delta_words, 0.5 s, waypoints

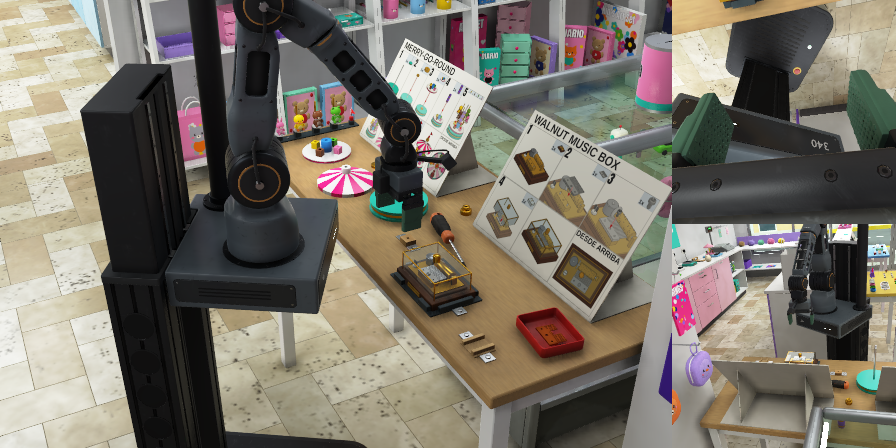R 97 817 1403, 0 100 0, 42 0 -91, 94. Base. Camera 1027, -1 51 86, 100 3 0

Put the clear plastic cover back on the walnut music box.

done
